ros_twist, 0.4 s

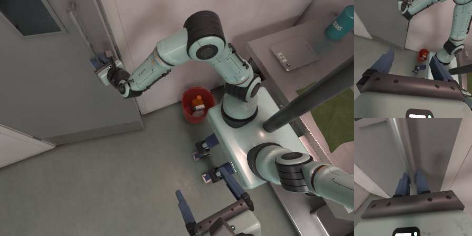R 445 -485 1045, 37 -89 -26, -92 -38 0, 22. L 298 85 1243, -1 -79 -61, -99 -5 9, 94. Camera 366 63 1664, -17 -31 -93, -92 39 4

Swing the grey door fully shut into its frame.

right_twist: {linear: {x: -0.034, y: -0.178, z: 0.000}, angular: {x: 0.00, y: 0.00, z: 0.22}}
right_gripper: {position: 0.000}
left_twist: {linear: {x: 0.000, y: 0.000, z: 0.000}, angular: {x: 0.00, y: 0.00, z: 0.00}}
left_gripper: {position: 0.094}
